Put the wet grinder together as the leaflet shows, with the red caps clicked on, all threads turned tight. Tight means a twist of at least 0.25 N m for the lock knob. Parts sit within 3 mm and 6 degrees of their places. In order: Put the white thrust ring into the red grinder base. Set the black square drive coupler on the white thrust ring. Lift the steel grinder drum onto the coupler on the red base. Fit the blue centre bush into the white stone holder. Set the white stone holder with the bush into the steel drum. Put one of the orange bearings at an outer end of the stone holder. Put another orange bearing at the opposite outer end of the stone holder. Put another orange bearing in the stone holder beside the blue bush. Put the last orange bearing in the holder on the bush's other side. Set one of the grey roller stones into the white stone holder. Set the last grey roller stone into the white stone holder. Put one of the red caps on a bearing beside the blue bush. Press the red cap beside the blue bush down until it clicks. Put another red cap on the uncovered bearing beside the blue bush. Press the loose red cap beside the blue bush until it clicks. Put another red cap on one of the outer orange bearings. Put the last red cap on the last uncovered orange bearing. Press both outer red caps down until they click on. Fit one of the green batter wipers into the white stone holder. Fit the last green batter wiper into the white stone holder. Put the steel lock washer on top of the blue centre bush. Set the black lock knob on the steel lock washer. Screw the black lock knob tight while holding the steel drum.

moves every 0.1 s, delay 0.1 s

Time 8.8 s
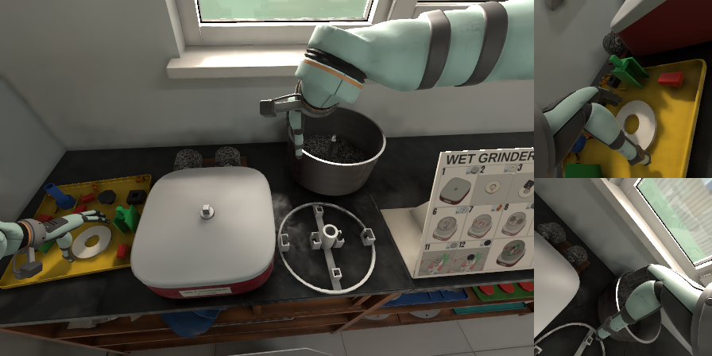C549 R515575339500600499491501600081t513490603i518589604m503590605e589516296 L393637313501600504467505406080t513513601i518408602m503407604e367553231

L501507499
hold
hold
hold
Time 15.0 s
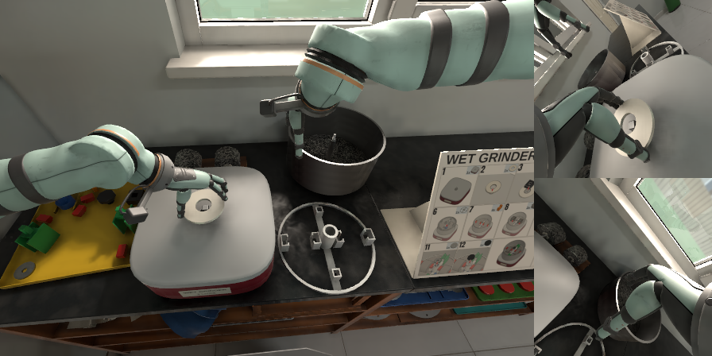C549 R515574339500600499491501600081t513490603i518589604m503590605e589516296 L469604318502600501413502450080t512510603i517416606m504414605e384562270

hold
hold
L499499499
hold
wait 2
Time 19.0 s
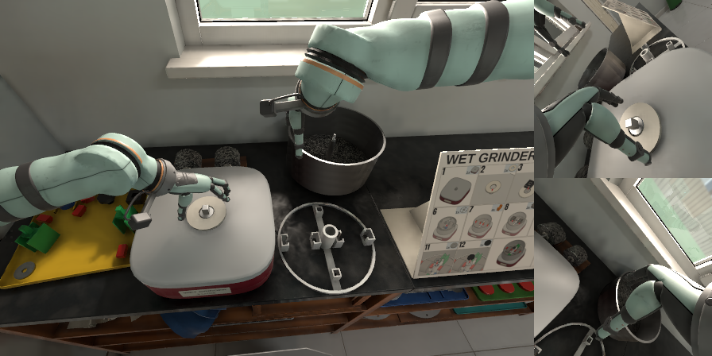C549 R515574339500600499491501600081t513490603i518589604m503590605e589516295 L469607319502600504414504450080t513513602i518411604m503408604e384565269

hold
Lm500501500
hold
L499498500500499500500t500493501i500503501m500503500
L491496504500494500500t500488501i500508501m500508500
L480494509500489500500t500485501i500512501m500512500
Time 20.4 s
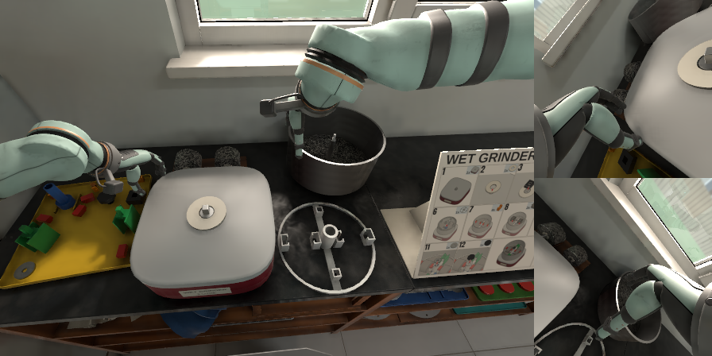C549 R515574339500600499491501600081t513490603i518589604m503590605e589516296 L431607337500600501468501405051t512492605i518427606m504429605e376558257

L458516520500476500500t500496500i500503500m500502500
L466525516500481500500t500503500i500501500m500500499
L477534511500487501500m500499500
L488540506500492501500m500499500
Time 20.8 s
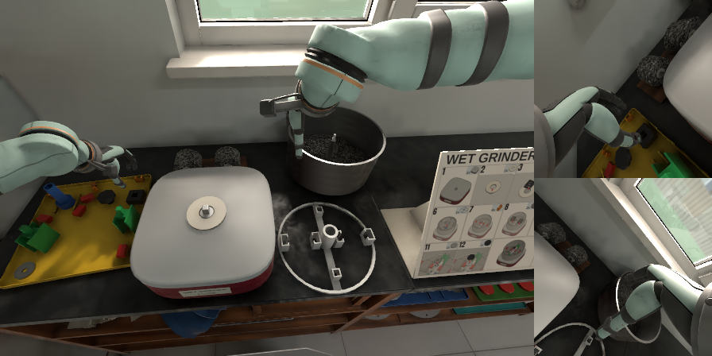C549 R515574339500600499491501600081t513490603i518589604m503590605e589516296 L411616346500600500506500400047t513490605i518429606m504430605e377563258

L495535502
L500525499
L501512499
hold
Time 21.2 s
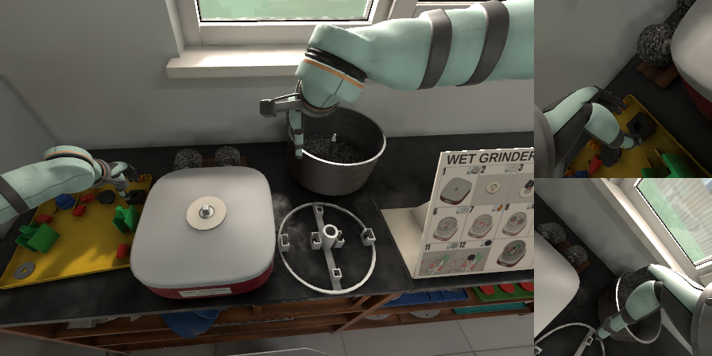C549 R515574339500600499491501600081t513490603i518589604m503590605e589516295 L408629347500600500511500401050t513492605i518429606m504429605e378569258

L502499499500499500500
hold
L501498499
hold
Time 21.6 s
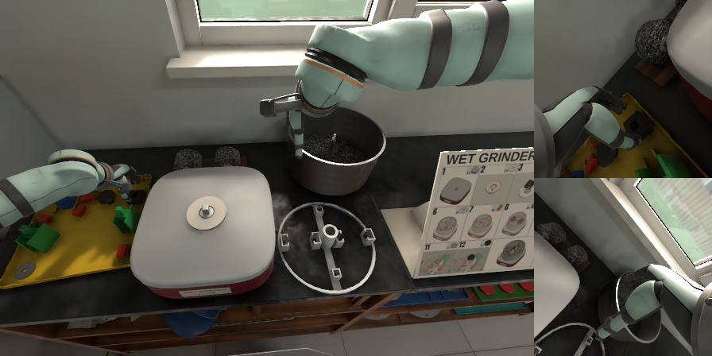C549 R515574339500600499491501600081t513490603i518589604m503590605e589516295 L408630347500600500511500401050t513492605i518429606m504429605e378570259

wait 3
L501502498501501500500
L500507498
L500511498
L500512499
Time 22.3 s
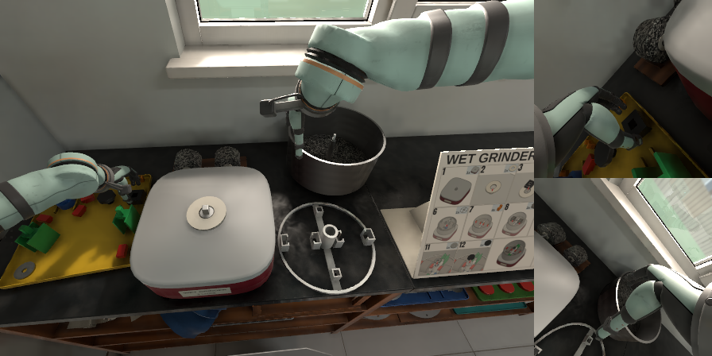C549 R515574339500600499491501600081t513490603i518589604m503590605e589516296 L408632347500600501510501401050t513492605i518429606m504429605e378570258

L501507499
L501501499
L501499499
hold
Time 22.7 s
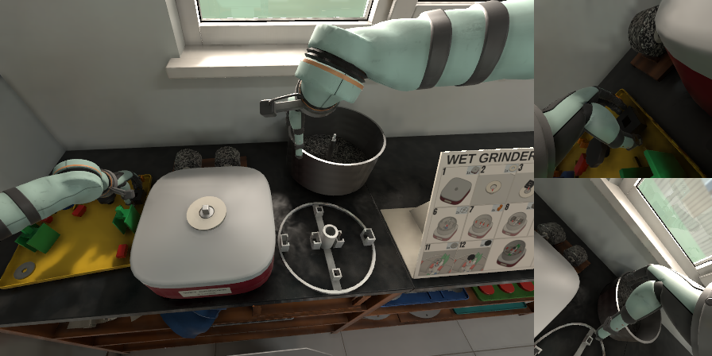C549 R515574339500600499491501600081t513490603i518589604m503590605e589516295 L408636347500600501510501401050t513492605i518429606m504429605e379573258

L501498499
hold
L501497499
hold
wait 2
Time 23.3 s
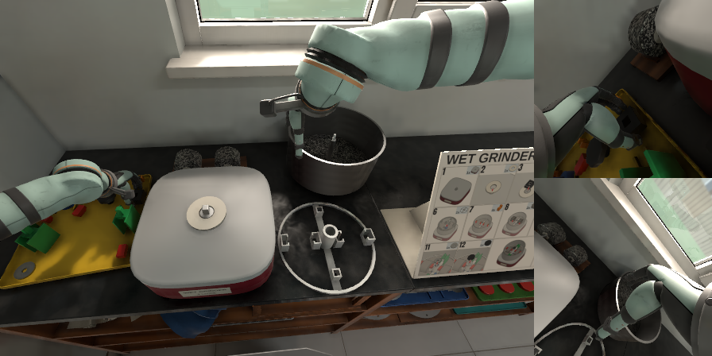C549 R515574339500600499491501600081t513490603i518589604m503590605e589516295 L408636347500600501510501401050t513492605i518429606m504429605e379573258

L501499499t500494500i500505500m500506500
L501500499t500489500i500510500m500511500
L501500499t500489500i500511500m500511500
Lt500495499i500503499m500502499
Lt501488498i500505499m500502499
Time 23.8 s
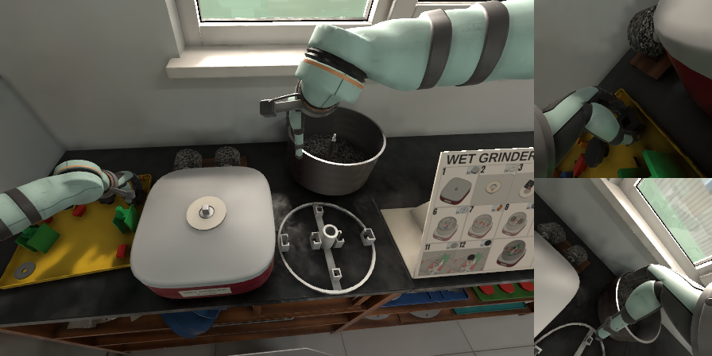C549 R515574339500600499491501600081t513490603i518589604m503590605e589516295 L408636347500600501510501401036t513486605i518437606m504437606e379573258

L501496499t501480495i500509498m500504498
L501485499i500511498m500506499
L501471499t501480495i499514497m500509498
L504457498500503500500
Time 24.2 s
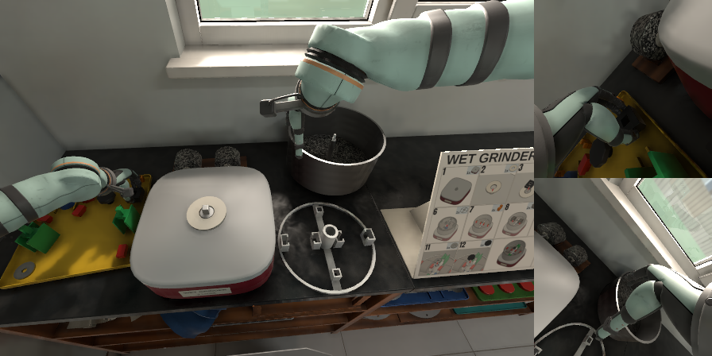C549 R515574339500600499491501600081t513490603i518589604m503590605e589516295 L409632347500600501510501401035t513483604i518436605m503436605e379572258

L509447495500507500500
L519445490499514500500
L529450485499521500500
L535463483500526500500
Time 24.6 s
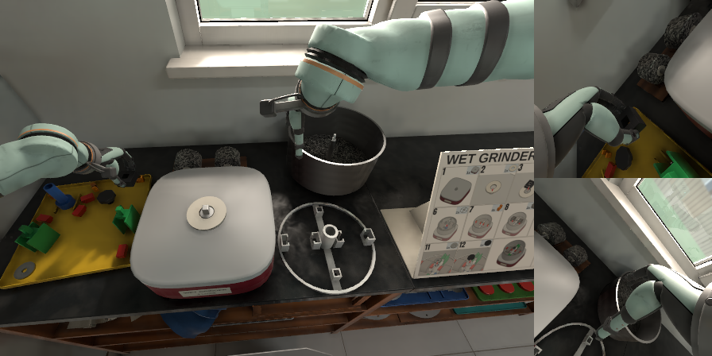C549 R515574339500600499491501600081t513490603i518589604m503590605e589516296 L414611344500600500495500400034t513484604i517436605m503436605e376561257

L538476481500529500500
L542485480500532500500
L545489479499534499500
L546490478499534499500
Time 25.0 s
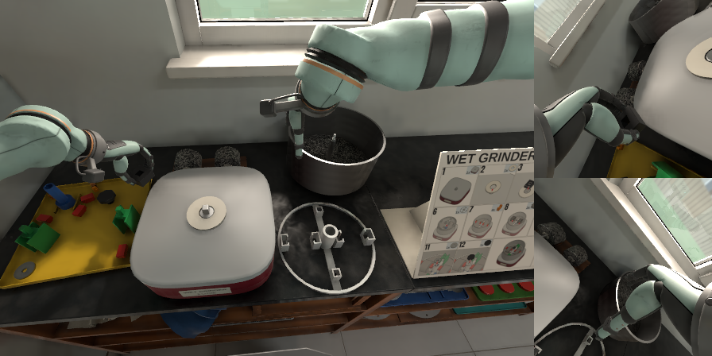C549 R515574339500600499491501600081t513490603i518589604m503590605e589516296 L431602336499600501452500412034t513484604i517436605m503436605e375556257

L546490478500534500500
L546490477500535500500
L546491477500535499500
L546491478499534499500
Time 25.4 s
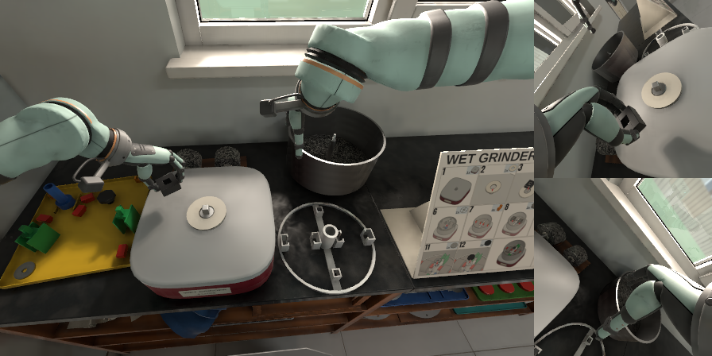C549 R515574339500600499491501600081t513490603i518589604m503590605e589516296 L453598326500600501412500453034t513484604i517436605m503436605e380559265

L543491480499532500500
L534493484500525500500
L523495488500517499500
L511496493500509499500
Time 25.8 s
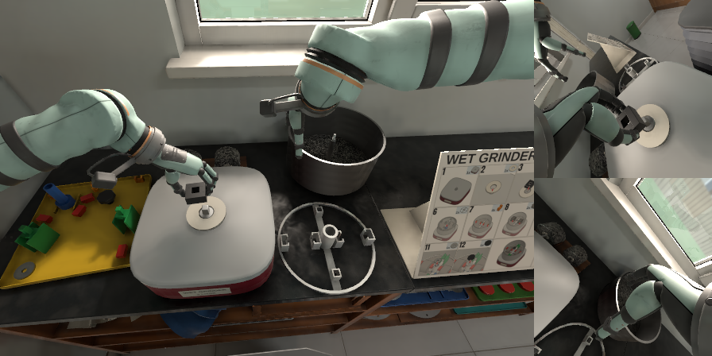C550 R515575339500600499491501600081t513490603i518589604m503590605e588516295 L466596320500600501401500486034t513484604i517436605m503436605e386561273

L503498497
hold
hold
hold
hold
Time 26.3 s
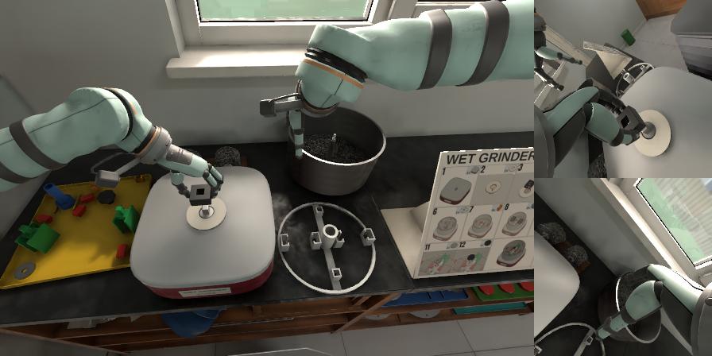C549 R515574339500600499491501600081t513490603i518589604m503590605e589516295 L468595319500600500400501491034t513484604i517436605m503436605e388561274

hold
hold
L500499499
hold
L501499499
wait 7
L500506498500501500500
L500513498
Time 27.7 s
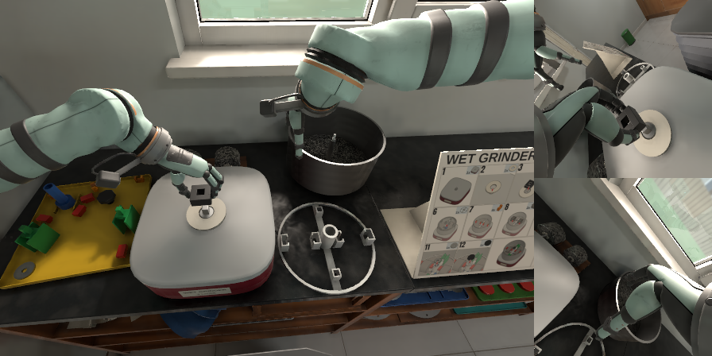C549 R515574339500600499491501600081t513490603i518589604m503590605e589516295 L468596319500600500400501491034t513484604i517436605m503436605e388561275

L500515498501501500500
L500514498501502501500
L500512499
L500509499501500500500
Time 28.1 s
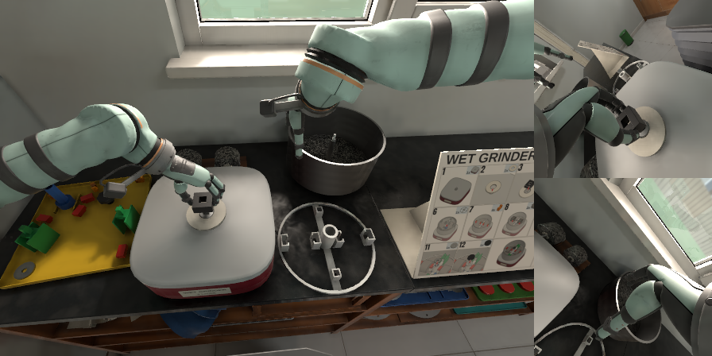C549 R515574339500600499491501600081t513490603i518589604m503590605e589516295 L468602318500600501400500494034t513484604i517436605m503436605e389565274

hold
L500500499
hold
L501499499
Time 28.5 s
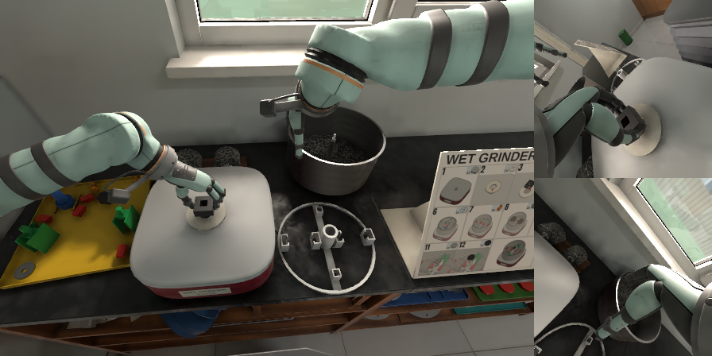C549 R515574339500600499491501600081t513490603i518589604m503590605e589516295 L468605318500600502400500494034t513484604i517436605m503436605e388567273

Lt500480495
hold
L500499499
L500503499
L500507499
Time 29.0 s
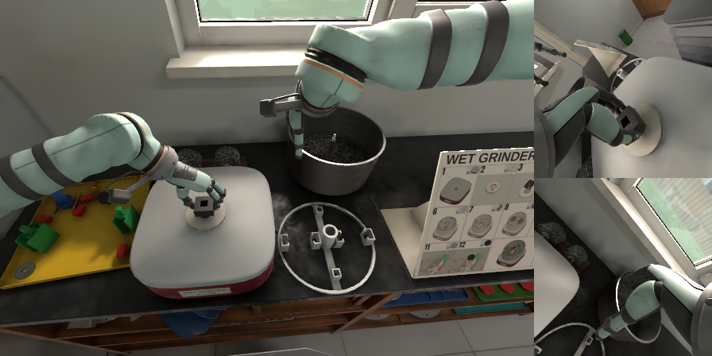C549 R515574339500600499491501600081t513490603i518589604m503590605e589516295 L468605318500600502400500494034t512484604i517436605m503436605e388567273

L500507499
L500505499
L501502499
hold
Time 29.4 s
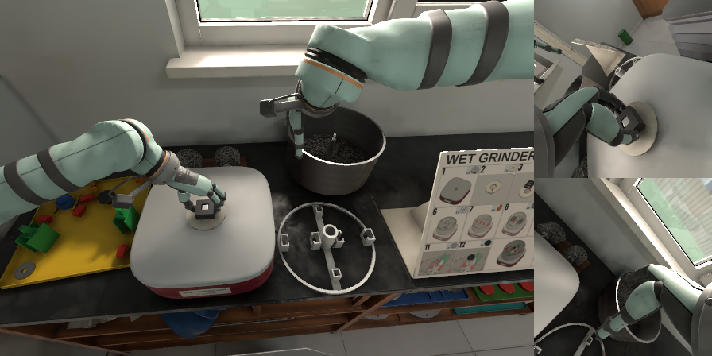C549 R515574339500600499491501600081t513490603i518589604m503590605e589516295 L468609318500600502400500494034t512484604i517436605m503436605e389569273

hold
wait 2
R500500496499501502500
R498503492496503504500e502501500
R497505488492505507500e500498499
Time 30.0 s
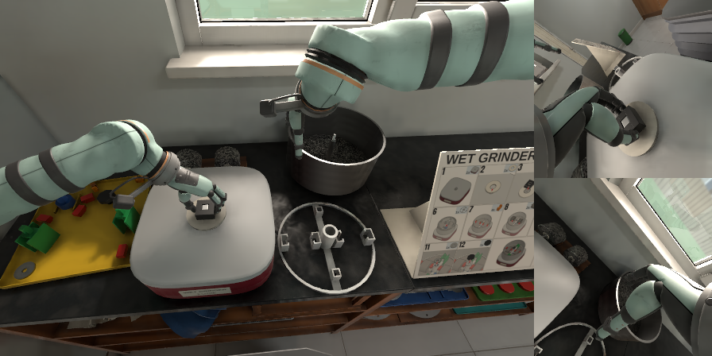C549 R515575338499600499491501600081t513490603i518589604m503590605e589516296 L468609319500600502400500494034t512484604i517437605m503436605e389569273

R496507483488507510500e501498498
R494508479484509512500e503499498
R492508475481512515500e503498497
R490506472478517517500e504496496
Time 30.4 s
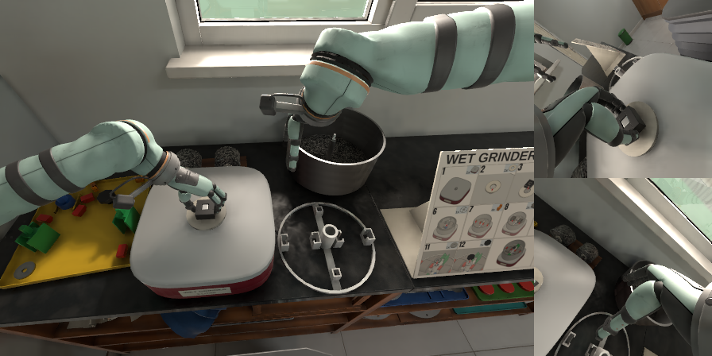C549 R512578331484597482500518598081t513490603i518589604m503590605e590515295 L468609319500600502400500494034t512484604i517437605m503436605e389569273

R488503469474521519500e504497496
R486499468471525520500e505496495
R485495470468530521500e507496494
R484489475465534522500e506496494
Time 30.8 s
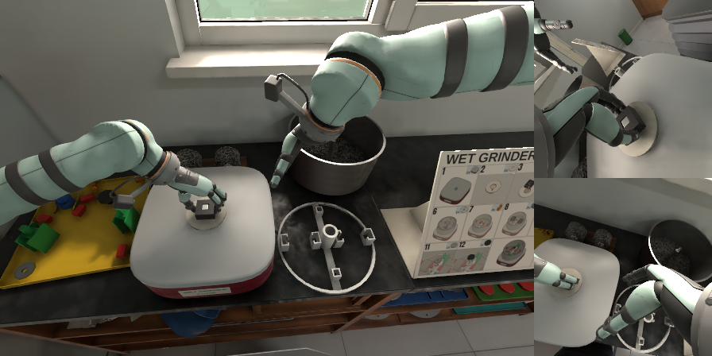C549 R506579317450576459519556581081t513490603i518589604m503590605e592513292 L468608318500600502400500494034t512484604i517437605m503436605e389569273

R483485481462538522500e507497494
R484481489460543521500e507496493
R488480498458547519500e508498493
R492480508456549518500e508497493
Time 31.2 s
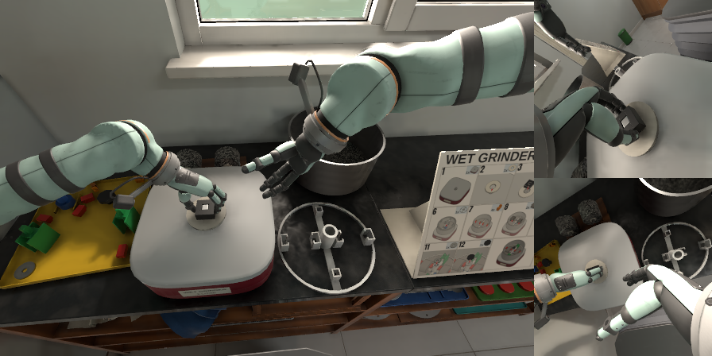C549 R497572310409531471525594523081t513490603i518589604m503590605e595511289 L468609319500600502400500494034t512484604i517437605m503436605e389569273

R498483516455551518500e507498493
R505487523454552516500e508497492
R513494527454552515500e508498492
R521501527455552514500e508498492
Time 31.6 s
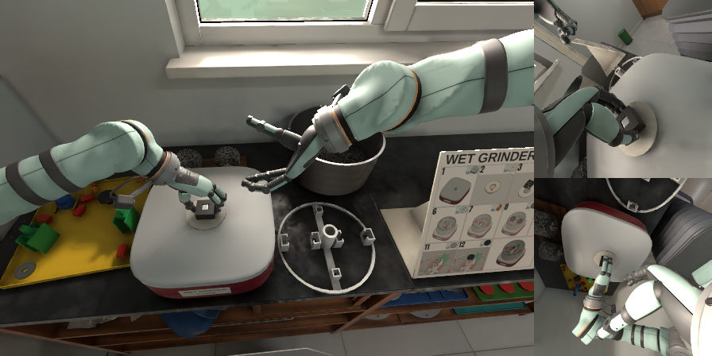C549 R496565319407507536488585450081t513490603i518589604m503590605e598509285 L468609319500600502400500494034t512484604i517437605m503436605e389569273

R527508525455551513500
R531512521457550512500
R534517514459548510500
R535520508462545509500
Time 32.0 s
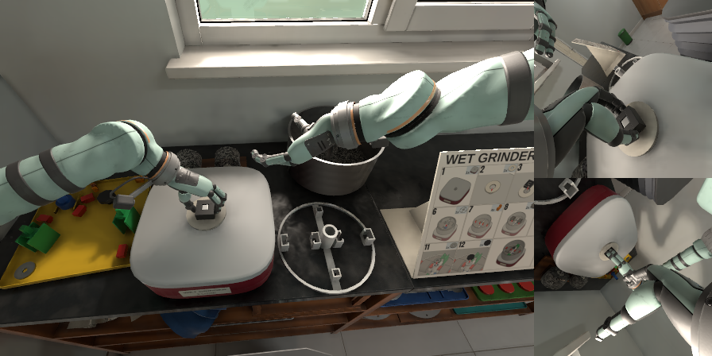C549 R508569332452535580427535441081t513490603i518589604m503590605e602509282 L468609319500600502400500494034t512484604i517437605m503436605e389569273

R533521502465542508500e504499495
R531520497468538507500e504499495
R528518492472534506500e503499495
R524516490476530504500e502499497
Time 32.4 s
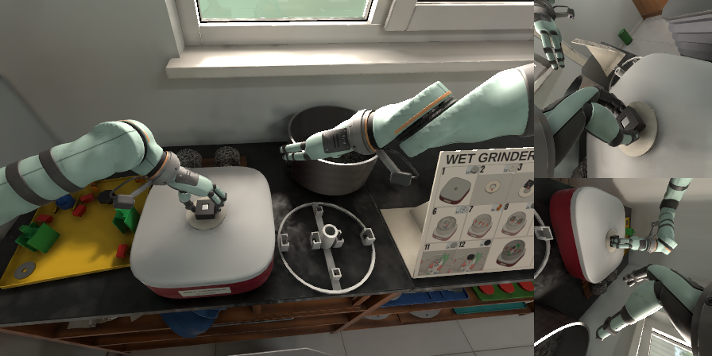C549 R525580333495574567401503488081t513490603i518589604m503590605e605508278 L468609319500600502400500494034t512484604i517437605m503436605e389569273

R519513489480524503500 Lt502480495i500513498
R514509490485519502500
R510506492490513501500
R506503495494508500500
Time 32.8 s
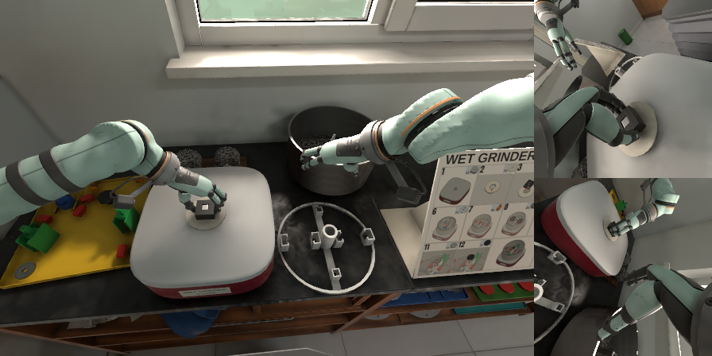C549 R534587328511591539403500526081t513490603i518589604m503590605e606507276 L468609319500600502400500494034t512484604i517437605m503436605e389569273

R502501497497503500500
hold
hold
hold
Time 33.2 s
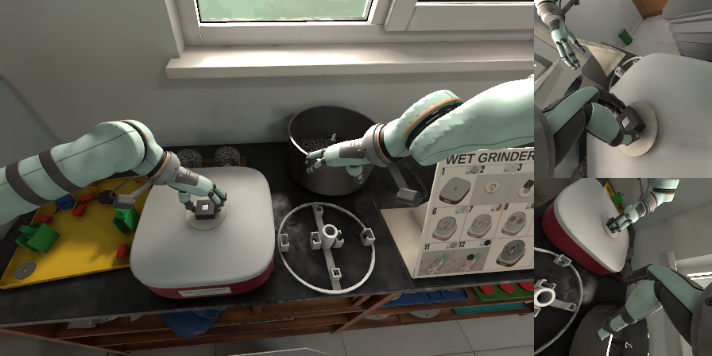C549 R536588327513593533406502533081t513490603i518589604m503590605e606507276 L468609319500600502400500494034t512484604i517437605m503437605e389569273

hold
R500498499
R500497498
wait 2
R497495509500499500500t500501501i500499501m500498500e495501506 L500501499t502483496i500511498m500507498
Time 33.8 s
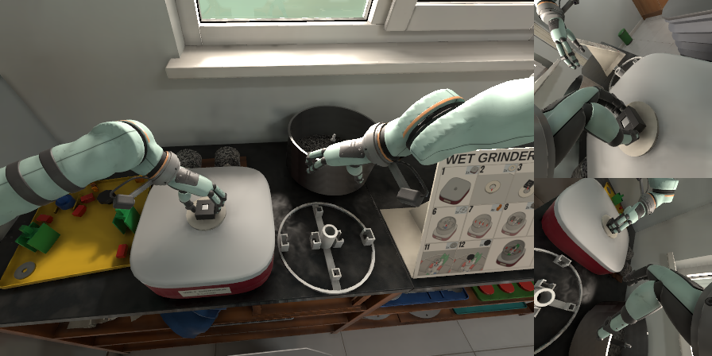C549 R536588327513593533405502533081t513490603i518589604m503590605e606507276 L468609319500600502400500494034t512484604i517437605m503437605e389569273

R494490522500497500500t500507501i500493501m500493500e491501510 L500502499t501493499i500504499m500503499
R492485535500496500500t500511501i500488501m500488500e489506516 Lt500501500i500499500m500499500
R489483545500494500500t500514501i500490500m500488500e489512521
R487486551500493501500t500513500i500494499m500488500 Lt500501500i500498500m500498500
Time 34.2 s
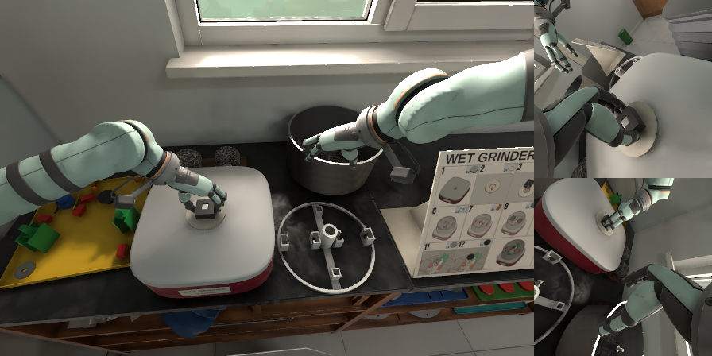C549 R533584336512594533404502529074t513496604i518582607m503583605e604508280 L468609319500600502400500494036t512485604i517436605m503436605e389570273

R486491554500493501500t500512500i500493499m500488500 L500498500t500502500i500498500m500498500
R486495555501493501500t500512500i500490500m500488500 L500488500t500505500i500495500m500495500
R487500554501493501500t500511500i500489500m500488500 L499479501t500507500i500495500m500494500
R488505550501493501500t500504500i500489500m500495500e469533531 L498477508502499500500t501505500m500496500
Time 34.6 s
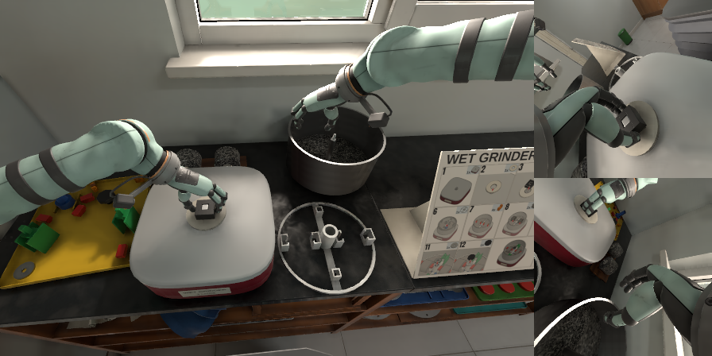C550 R527580359508594533402501519046t513511605i518571606m503568605e596518292 L468607319500600502400500494042t512488604i517433605m503433605e389569273

R489511543501494501500t500503500i500495500m500495500e467536528 L497480517503498500500
R492520531501496500500t500500499m500499500e475540521 L494486531505496501500
R496528520501497500500t501512497i500492498m500495498e482539515 L491491543508495501500
R499528510t500501500i500498500m500499500e490530508 L490493550510495501500
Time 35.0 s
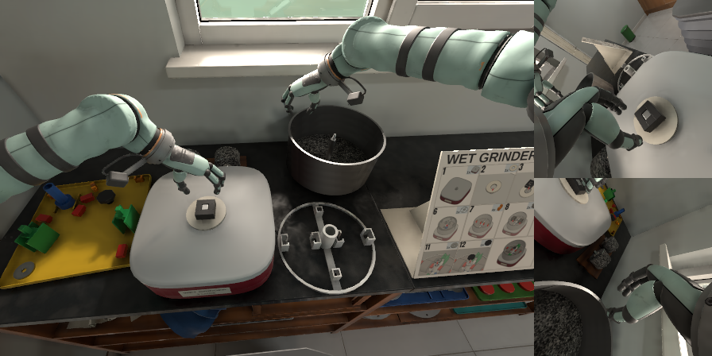C550 R522586378503594533400500509032t513516605i518562606m504561605e584534303 L466600327499600506400500490050t513492604i518429605m503429605e390564276

R500523502t500509499i500493499m500496500 L490494553510494501500
R501512498t502522493i499485495m500492498 L490494554510494502500
Rt500498501i500502500m500501500 L490494553511494502500
L490494552511494502500
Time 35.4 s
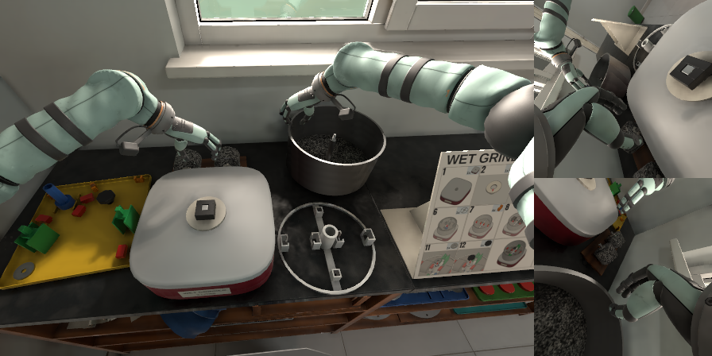C550 R521596381503594534400500508015t513527603i517553604m504556605e582542305 L462598351497598519402500482050t513492604i518429605m503429605e398564282

L490495548510494502500
Rt499493501 L493496537508495502500
L495497524506497502500
L497497511
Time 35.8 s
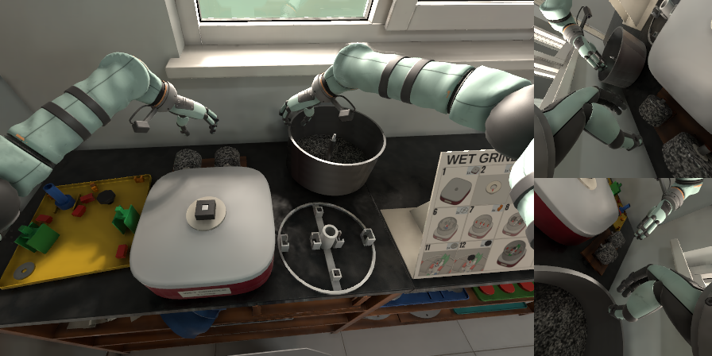C550 R522596381503594534400500508027t513520605i518559605m503560605e582542305 L457596371493595530403501475050t513492604i518429605m503429605e408564289

L499498502
hold
hold
hold
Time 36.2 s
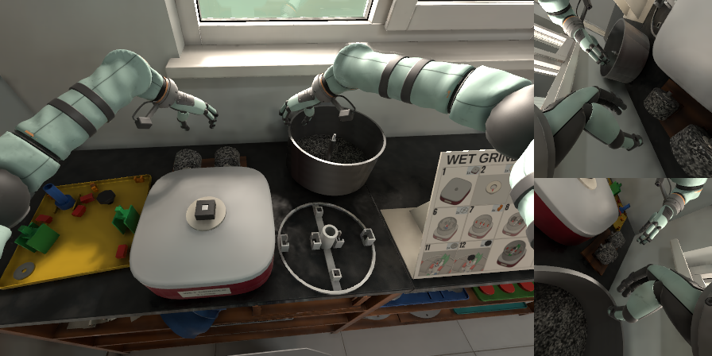C550 R522596381503594534400500508028t513519604i518559605m503560605e582542305 L457596375491594533404500474050t513492604i518429605m503429605e410563290

B500493500
B499481500
B499468500
B499457499
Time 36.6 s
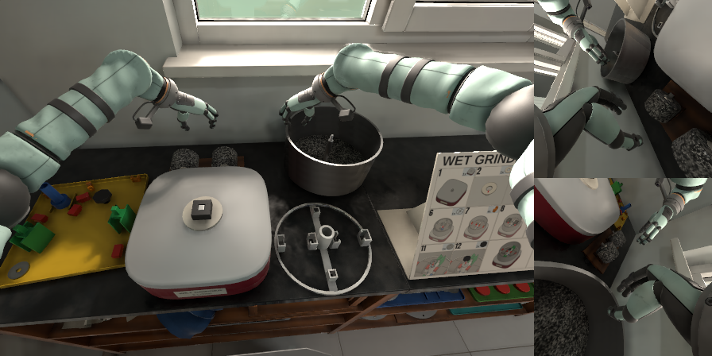C550 R523596381504594534400501508028t513519604i518559605m503560605e583542305 L458596375492594533404501474050t513492604i518429605m503429605e411563290

R507499499 L507497499 B499448499
B498442499
B498439499
B499439499
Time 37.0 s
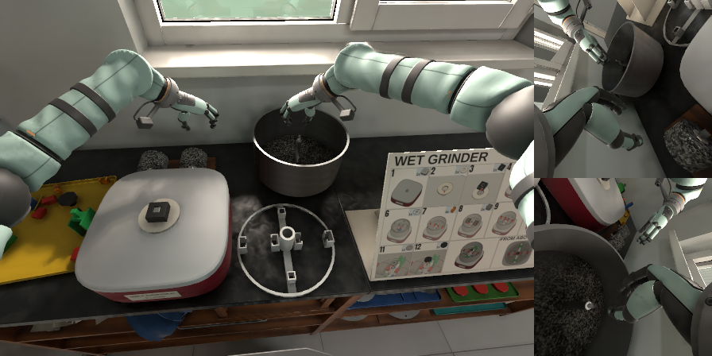C550 R522596381503594534400500508028t513519604i518559605m503560605e579542305 L457596375491594533404500474050t513492604i518429605m503429605e406563289

B499442499
B499448499
B499457499
B499468499
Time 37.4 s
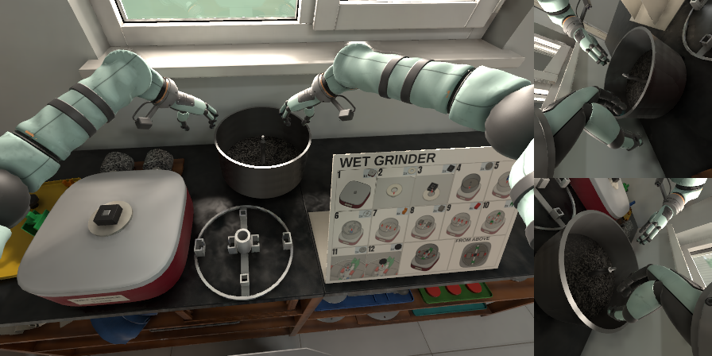C550 R521596381502594534400500508028t513519604i518559605m503560605e578542305 L456596375491594533404500474050t513492604i518429605m503429605e406563289

B499481499
hold
hold
hold
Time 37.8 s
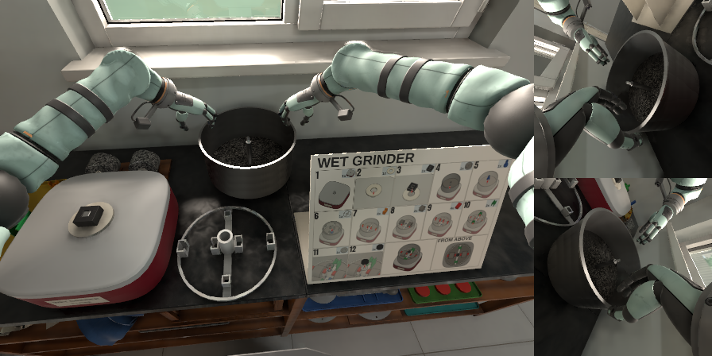C550 R520596381503594534400500508028t513519604i518559605m503560605e580542305 L455596375491594533404500474050t513492604i518429605m503429605e408564289

hold
hold
hold
hold
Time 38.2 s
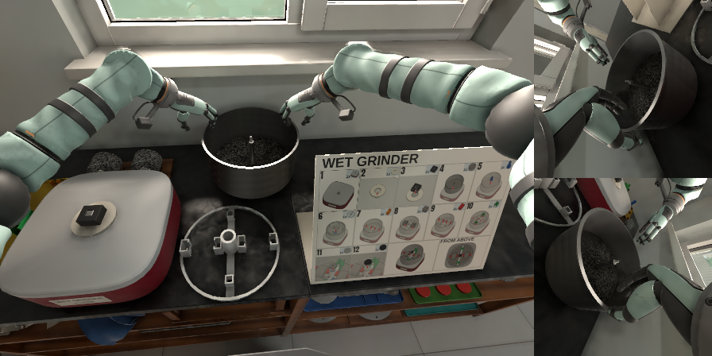C550 R522596381503594534400500508028t513519604i518559605m503560605e582542305 L457596375491594533404500474050t513492604i518429605m503429605e410563290

hold
R501502500 L501511500t500498500i500501500m500501500
R504508501 L503523501t500492500i500507500m500507500
R504513501 L504525500i500508500m500508500
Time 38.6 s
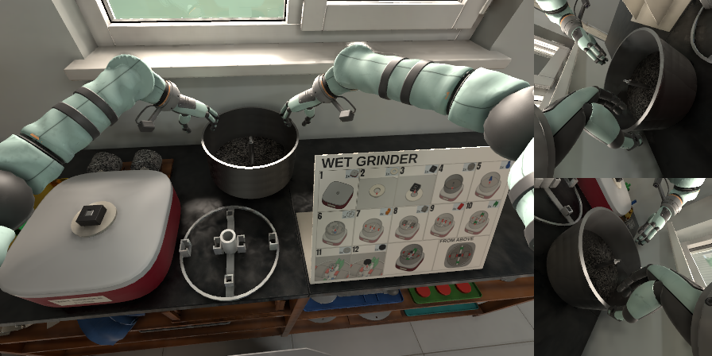C549 R522597381503594534400500508028t513519604i518559605m503560605e582543306 L457599375491594533404500474049t513492604i518430605m503430605e411565290

R502515499 L502522499t501486498i500508499m500504499
R501518498 L500522499t500499500i500501500m500501500
R500520498 L500520498t500497500i500503500m500504500
R500522498 L500512498t500489498i500509499m501505500
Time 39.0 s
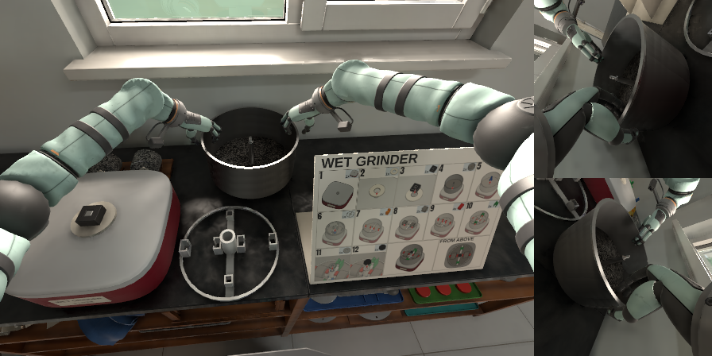C550 R523605382503594534400500508028t513519604i518559605m503560605e582547306 L458610376491594533403500474033t513482604i517437605m503436605e412570289

R500520498 Lt503468489i500522494m501512497
R500511498 Lt500501500i501500500m501500500
Lt499510503i500493502m500499501
Lt498516504i500489503
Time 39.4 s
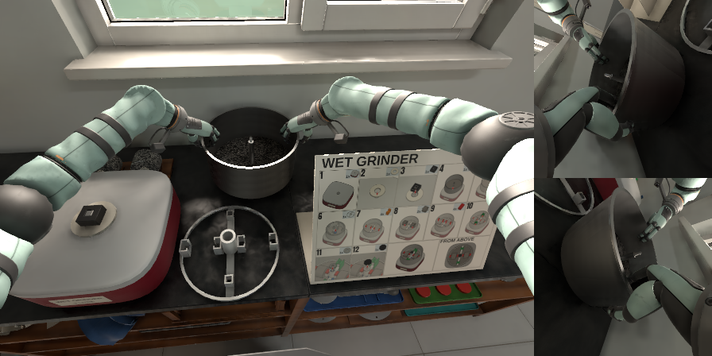C550 R523612382503594534400500508028t513519604i518559605m503560605e582553306 L458613375491594533404500474013t514471602i518448603m504442604e413572289

Lt499508502
Lt500502500
hold
R499499499t500505500i500496500m500496500 Lt500492500i500505500m500505500
R499500499 L500500498t500494500
